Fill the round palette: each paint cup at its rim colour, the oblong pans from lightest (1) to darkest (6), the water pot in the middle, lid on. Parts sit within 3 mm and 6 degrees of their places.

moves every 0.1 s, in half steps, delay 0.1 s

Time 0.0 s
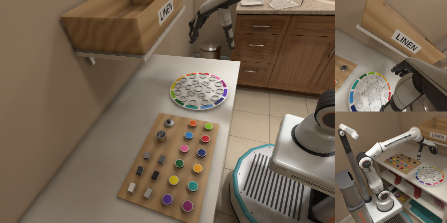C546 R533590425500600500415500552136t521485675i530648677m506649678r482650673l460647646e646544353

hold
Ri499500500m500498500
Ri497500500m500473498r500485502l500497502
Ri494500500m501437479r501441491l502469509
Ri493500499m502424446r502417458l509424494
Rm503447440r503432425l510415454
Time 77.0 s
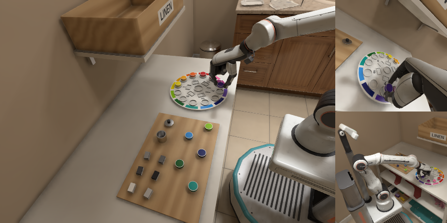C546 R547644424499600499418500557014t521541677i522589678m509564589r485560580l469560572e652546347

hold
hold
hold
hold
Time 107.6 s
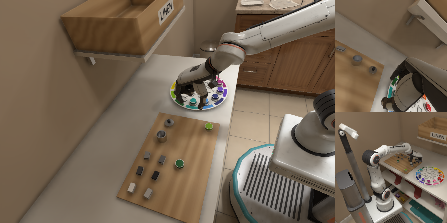C546 R507638386500600500411499545042t521523677i521610678m509562605r486556592l470556583e637543361

R479498401497472499500r500501502l500499501
R478500399497472499500
R478500399496472502500
R477502402496472502500
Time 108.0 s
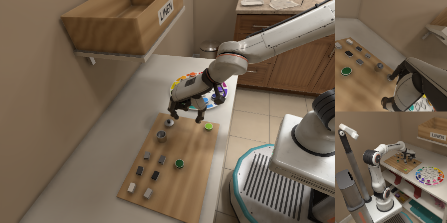C546 R502638364500600500403500525042t521523677i521610678m509562605r486557594l469555585e634543362

R477504402496472500500
R478506404496472502500
R481508409496472502500
R483508423498474501500
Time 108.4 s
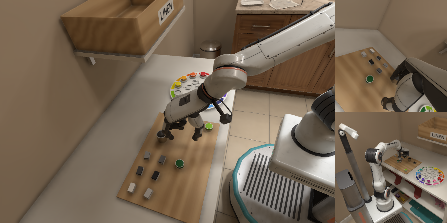C546 R497639343500600500400500505042t521523677i521610678m509562605r486557594l469555585e627543360

R487512439497478499500
R491516455496482500500
R493522472496488502500
R496524484
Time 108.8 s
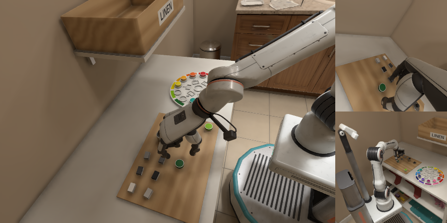C546 R494642330500600500401500489042t521523677i521610678m509562605r486557594l469555585e622544359

R499516494498498501500
hold
R501500502498500501500
hold
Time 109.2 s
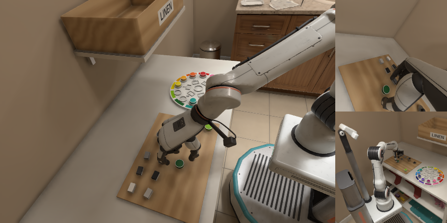C546 R494645329500600499401500487042t521523677i521610678m509562605r486557594l469555585e621544359

hold
R503498501
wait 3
R501516502t500507500i500495500
R501532502t500512500i500489500
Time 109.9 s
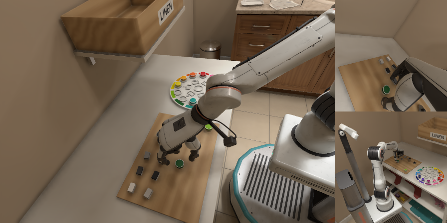C546 R494645328500600499401500487042t521523677i521610678m509562605r486557594l469555585e620544359

R501530502t500513500i500488500
R501516502t500511500i500488500
R503506501t500511500i500488500
Rt500500499i500499500
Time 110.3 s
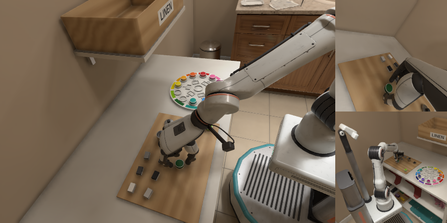C546 R494651329500600499401500487019t521538677i522595678m509562605r486557594l469555585e618544358

Rt500504499i500495499m500500499r500500498l501501498
Rt501508498i501491498m500500495r500500496l501501496
Rt501511498i501490497r500500496
Ri501492498m500500495r500500496l501501496
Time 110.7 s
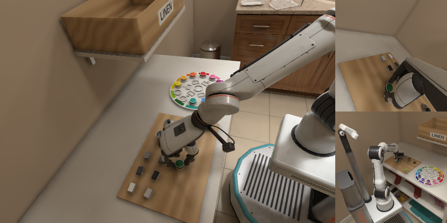C546 R494651329500600499401500487013t521542676i522590678m509562602r486557591l470556582e618544358

R501492502m500500496r500500496l501501496
R501484502m500500496r500500496
R501470502i501492498m500500496r500501496l500501497
R502462504m500500496r499501496l500501497
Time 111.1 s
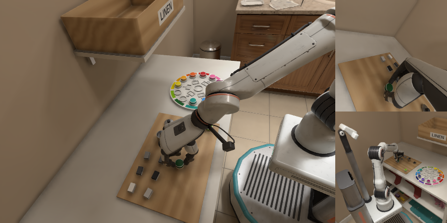C546 R494649329500600499401500487013t521542676i522591678m509562597r486557586l470557577e620544358

R503460514m500500496r499501496l500501497
R504466529500502500500m500500496r499501497l500501497
R506470551
R508472572500502500500m500501497r500502498l500501498
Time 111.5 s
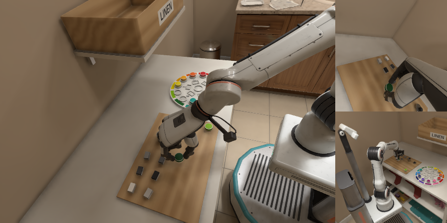C546 R494641333500600499401499488013t521542676i522591678m509562591r486558581l469559574e624543360

R510478594500504500500
R511482606500504500500
R511488611500504500500m500501500r499502499
R510492612502504499500
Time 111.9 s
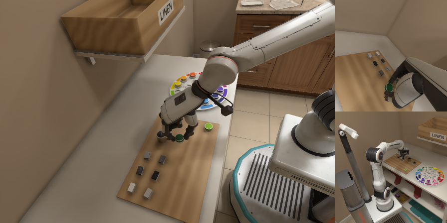C546 R496637353499600498400499490013t521542676i522591678m509563589r486560580l469559572e628543362

R511496614502504499500
R511498611502504499500
R511500609502504499500
R511502609
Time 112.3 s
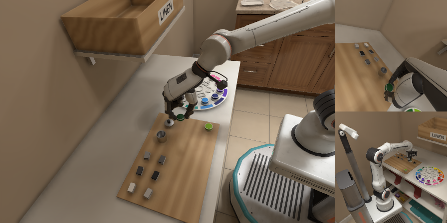C546 R498637377499600498400499493014t521542676i522591678m509564589r485561579l469560572e627543363

R511506611502504499500
R510506607502504499500
R510508598502504499500
R509510585502504499500
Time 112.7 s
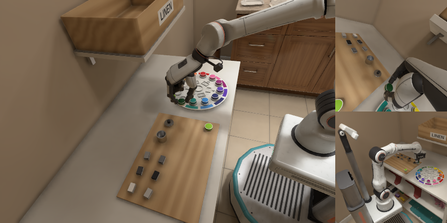C546 R500638401499600498400499496014t521542676i522591678m509564589r485561579l469560572e622544368

R507514566
R506518551503502501500
R505522531
R505524518
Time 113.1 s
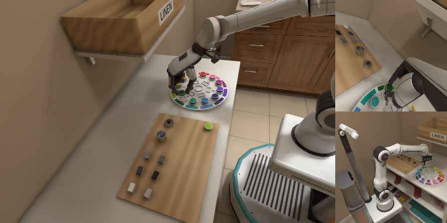C546 R501642414499600498400499497014t521542676i522591678m509564589r485561579l469560572e618545371

R504514507
hold
R502498499
hold
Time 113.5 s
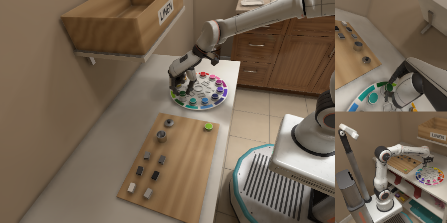C546 R501644416499600499400499497014t521542676i522591678m509564589r485561579l469560572e618545372

hold
hold
hold
hold
R502498499
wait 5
R502506499
R502516499500502500500
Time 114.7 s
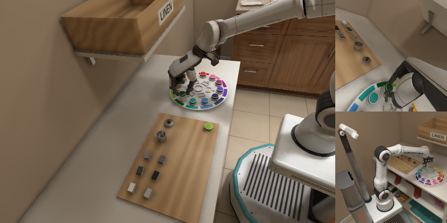C546 R501645416499600499400499497014t521542676i522591678m509564589r485561579l469560572e617545372

R502520499
R501516502
R503512501
R502510499
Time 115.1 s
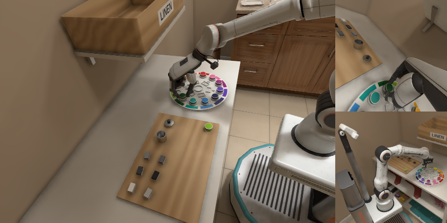C546 R501649416500600499400500498014t521542676i522591678m509564589r485561579l469560572e616545373

R502506499
hold
hold
hold
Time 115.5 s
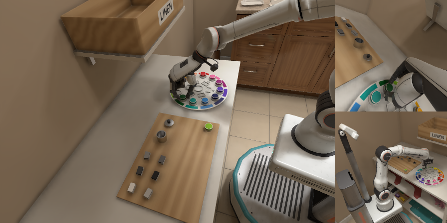C546 R501650416499600499400499498014t521542676i522591678m509564589r485561579l469560572e616545373

Rt500504499i500496499
R502500499t499500500i500499500
Rt500499500i500501500
R502498499t500498500i500502500
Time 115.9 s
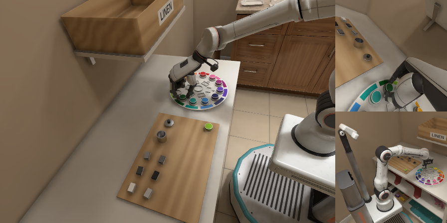C546 R501650415499600499400499498015t521541676i522592678m509564589r485561579l469560572e616545373

R503490501t500498500i500502500
R503482501t500497500i500503500
R503470501t500492500i500508500m500497504r500498505l501498504
R502462499t501486500i500514500m500499508l500498504
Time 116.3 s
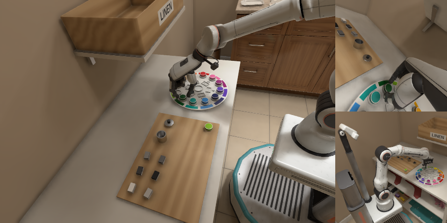C546 R501647416499600499400499498022t521537676i522596678m509563590r485560581l469559573e617545372

R506464490t501486500i500513500m500499508r501496506l501497508
R512474476500502500500t500491500m500500509r500498507l500499505
R520480461500504500500i500503500m500500508r500499506l501500504
R529482447500506500500r500501505l501500502
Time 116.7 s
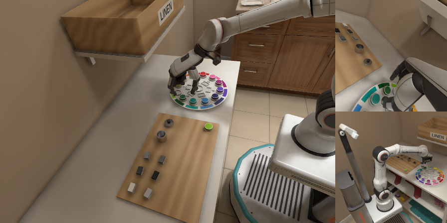C546 R504641411499600499400499500041t521523676i522609678m509562602r486557590l469557580e622544368

R535484433500506500500m500500503r500500503l501500502
R542488423499506498500r500500503l500500502
R544492419499506498500l500500502
R543496417499506498500
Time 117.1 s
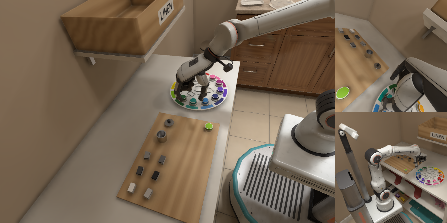C546 R512639395499600499400499505041t521523676i522609678m509562605r486557593l469556583e636543361

R542500418499506498500l501499501
R541502421499506498500l501499501
R539504426497506499500
R533506436497506499500
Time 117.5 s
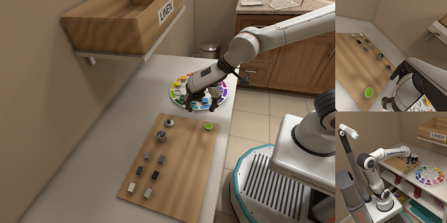C546 R521639378499600500401499510041t521523676i522609678m509562605r486557594l470555584e651544358

R526512449497506499500
R519516463
R512522476499502498500
R507524487
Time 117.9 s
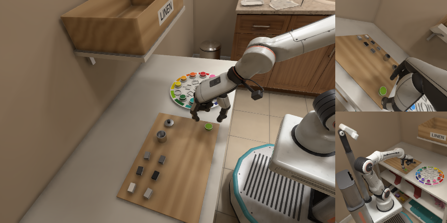C546 R525643369499600499401499513041t521523676i522609678m509562605r486557594l470555584e656546359

R504516494
hold
hold
hold
hold
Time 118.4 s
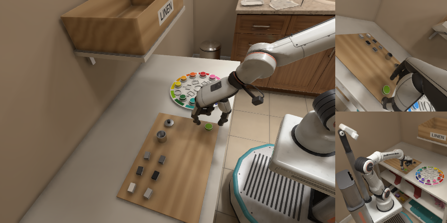C546 R525645368500600499401500513041t521523676i522609678m509562605r486557594l470555584e656545359

R501500502
hold
R499500503
hold
R501500502
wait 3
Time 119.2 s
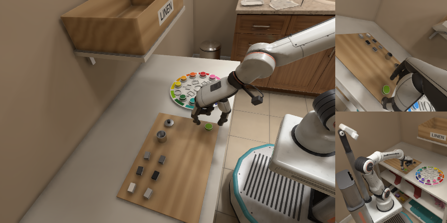C546 R525645368500600499401500513041t521523676i522609678m509562605r486557594l470555584e655545359

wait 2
R501516502t500507500i499495500
R501532502t500512500i499489500
R501532502t500512500i500489500
R500518500t500511500i500488500
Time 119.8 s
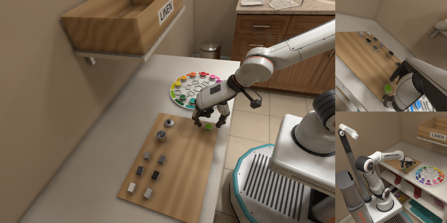C546 R525650368500600499401500513026t521533676i521600678m509562605r486557594l470555584e653545360

R503508501t500509500i500488500
Rt500509500i500495500
Rt500502500i500495500
Rt501499500i501496499
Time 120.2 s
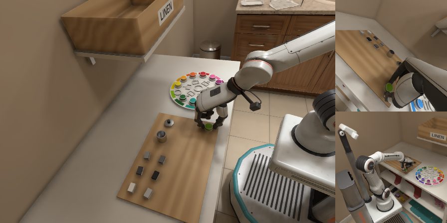C546 R525651368500600499401500513014t521542677i521592678m509562605r486557594l470555584e653545360

R500498500t501502499i501492498m500500497r500501497l500500498
R500492500t501508498i501490497m500499495r500500496l501500496
R500484500t501510498i501492498r500500496l501501496
R501472502t500511498i501491498m500500495r500500496l501501496
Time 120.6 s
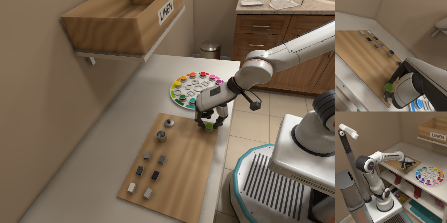C546 R525650368500600499401500513013t522540676i522589678m509561601r486557590l470556581e654545360

R500464504500502500500m500500495r500500496l501501496
R495462512m500500496r500501496
R489464523500504500500t501509498m500500496r500501496l500501497
R481472541500508500500m500500496r500501496l500501497
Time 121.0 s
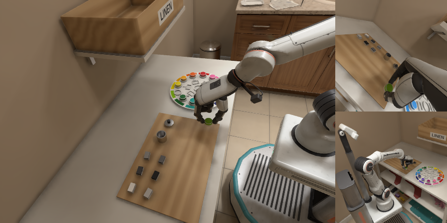C546 R524642371499600499401500515013t521541677i522589678m510562595r486558585l470557577e655545359

R474476558500510500500m500500496r499501496l500501497
R466482574500510500500m499501496r499501497l500501497
R459484583500512500500
R457490587500512500500m500502498r500502498l500501499
